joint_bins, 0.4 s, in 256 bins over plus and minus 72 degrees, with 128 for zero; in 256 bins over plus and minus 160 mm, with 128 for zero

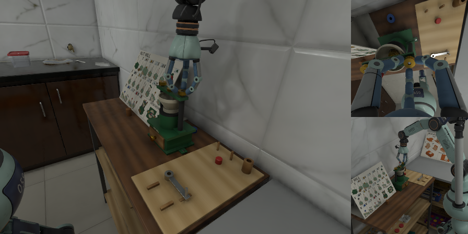R joints 8 24 91 4 57 124, 512 -63 226, 0 4 -100, -69 -73 -3, 27, tips 0 -22 146, 18 11 146, -19 10 146. Torso joints 271. Base. Camera 196 -485 394, 51 73 -45, 83 -55 4

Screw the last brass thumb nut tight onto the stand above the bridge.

128 128 128 128 128 44 55 128 127 128 130 129 128 127 129 128 128 128 128 128
